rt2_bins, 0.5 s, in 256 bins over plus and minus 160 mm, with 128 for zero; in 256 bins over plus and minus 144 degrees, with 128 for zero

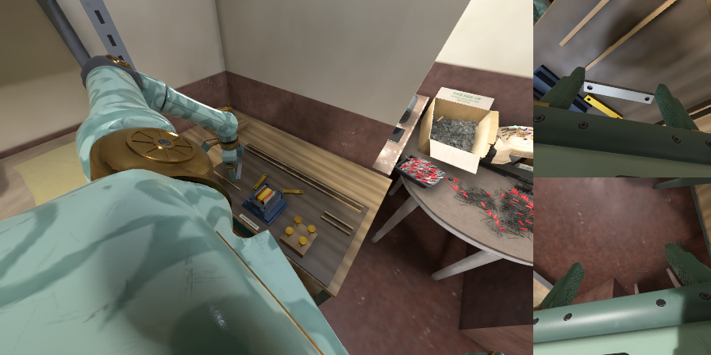R 370 -187 976, 0 -1 -100, 0 100 -1, 110. L 244 594 900, 3 -1 -100, 50 87 1, 95. Base. Head 60 48. Camera 85 68 1437, 34 58 -74, 86 -51 0

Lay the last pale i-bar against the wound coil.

0 128 128 128 128 128 128 0 139 51 129 128 128 97 58 128 128 128 128 128
